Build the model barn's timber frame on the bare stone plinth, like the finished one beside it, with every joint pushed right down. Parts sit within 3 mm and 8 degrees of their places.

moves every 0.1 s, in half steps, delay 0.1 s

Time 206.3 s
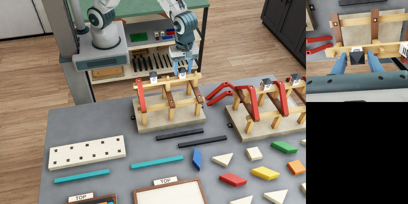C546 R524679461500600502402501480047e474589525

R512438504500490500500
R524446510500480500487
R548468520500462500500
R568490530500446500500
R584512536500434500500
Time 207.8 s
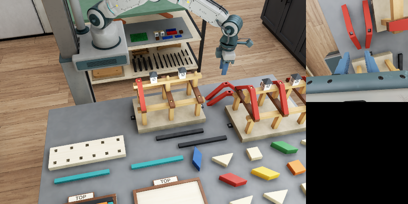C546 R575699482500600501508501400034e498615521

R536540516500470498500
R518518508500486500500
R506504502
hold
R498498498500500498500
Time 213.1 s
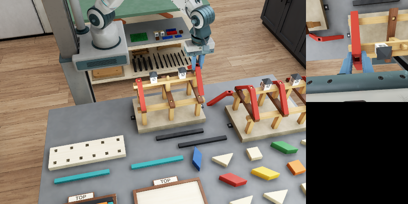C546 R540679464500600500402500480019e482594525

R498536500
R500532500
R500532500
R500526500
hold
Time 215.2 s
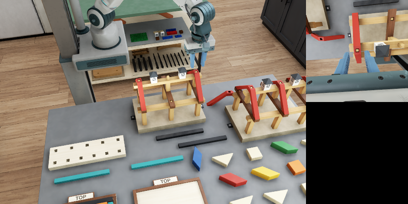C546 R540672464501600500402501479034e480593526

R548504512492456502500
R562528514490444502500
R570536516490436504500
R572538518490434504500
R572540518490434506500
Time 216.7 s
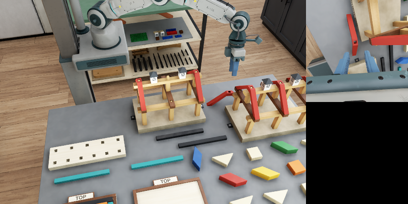C546 R583697474501598479504479402034e505622525

R500524502
hold
hold
hold
R500512498
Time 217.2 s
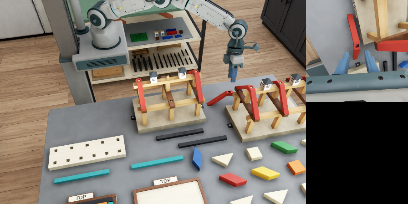C546 R583704474502597478504478403034e506624525

R500528494
R500554490
R500568486
R500572484
R502560486
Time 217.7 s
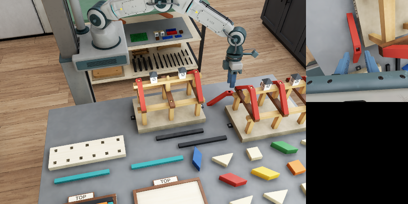C546 R583714473502597478504478403034e507630524

R500544490
R500526494
R500512498
R500504500
hold
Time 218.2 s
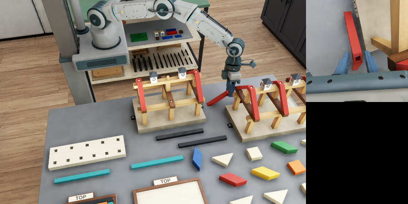C546 R583724470502597478504478403034e509636521

R500500500500500500466
hold
hold
R500500496500500500500
hold
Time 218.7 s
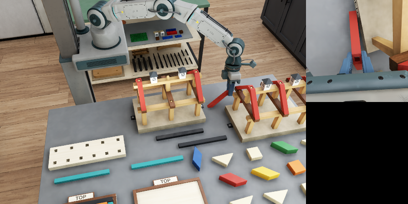C546 R583724471502598478504478403020e509636521

hold
hold
R500484502
R498466506
R498442510
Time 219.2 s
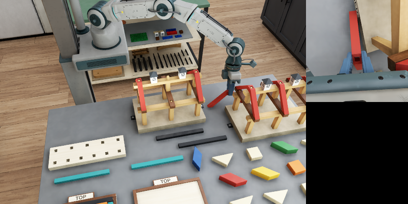C546 R583722471502598479505479402019e509636521

R498424514
R500398510
R500380506
R500368502
R500368500
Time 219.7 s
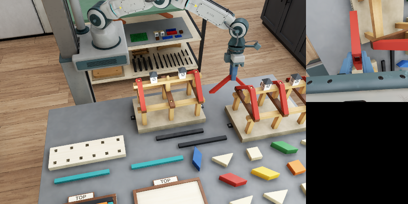C546 R583698473502598478504478403019e505624524

R496368498500502500500
R486370498502508500500
R462378492504520496500
R436394486506534494500
R406416480508550490500
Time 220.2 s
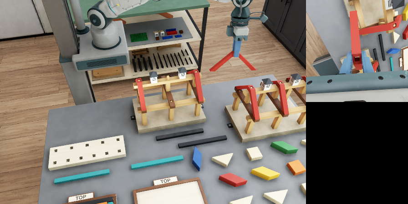C546 R578665472502598480495480402019e500616524

R390440478510560490500
R380458476512564490500
R378468476512566492500
R376478476512566494500
R376486476510566494500
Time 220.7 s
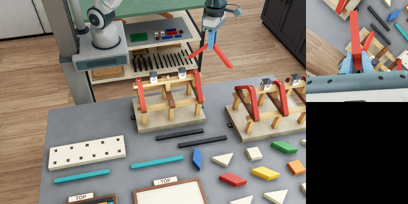C546 R549652466501599488443491418019e481593527

R378500476510566494500
R378514476510566496500
R386532478512562498500
R398548478510556500500
R422572484508544500500
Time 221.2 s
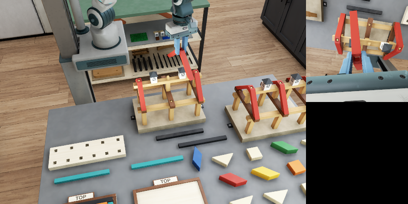C546 R519656460501600497407500462019e465582529

R446588490504530500500
R472578496502514500500
R490554498
R498526500500500500500
hold
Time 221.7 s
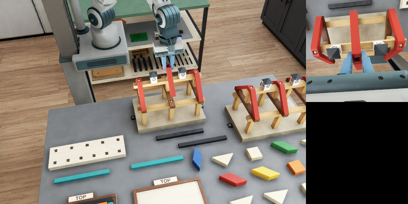C546 R509673458501600500402501480019e464583527

hold
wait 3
R502498500
hold
hold
hold
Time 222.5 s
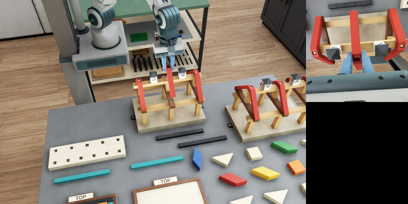C546 R509673458501600500402501480019e465583527

R500516500
R502532498
R502542498500502502500
R500542498
R500540500500500500500
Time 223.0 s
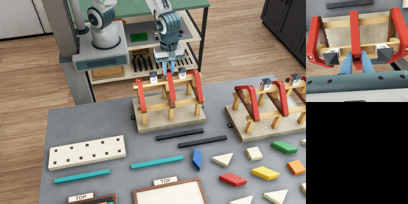C546 R509679457500600500402500481019e466584525

R500536500
R500534500
R500534500
R500526500
hold
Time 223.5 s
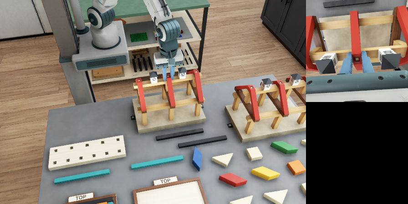C546 R509686457500600500402500481020e469586523

hold
R500510500
R500502500
R500500500
R500500500500500500515
hold
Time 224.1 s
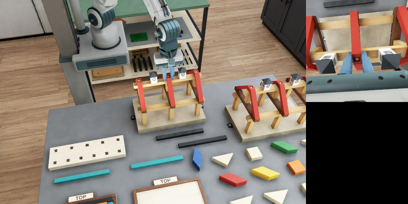C546 R509686457501600500402501481019e468586523

hold
hold
R500496500
R500482500
R500462500
R500432500
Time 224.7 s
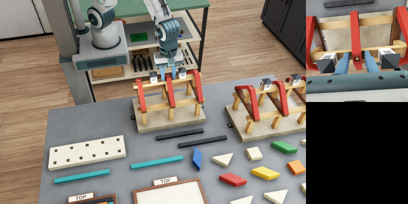C546 R509685457501600500402501481034e468586524

R498412504500500502540
R490408514500500500540
R478418528500500500540
R460434546500500500540
R448446564500500500534
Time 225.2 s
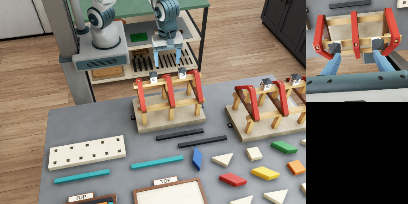C546 R507665460500600500402500481076e461580530

R442452572
R444454570
R454466554
R470478538
R486488518
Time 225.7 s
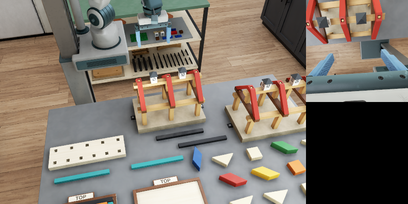C546 R493653476501600499402501480110e443571545

R496496506
R500500500
hold
hold
hold
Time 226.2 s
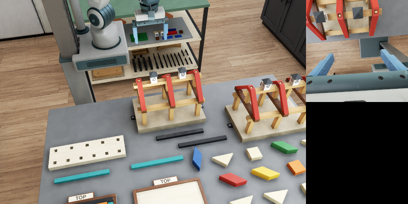C546 R492651479500600500402500481110e440570546

hold
hold
hold
hold
hold
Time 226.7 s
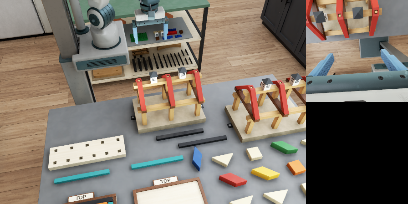C546 R492651479500600500402500481110e440570546

done
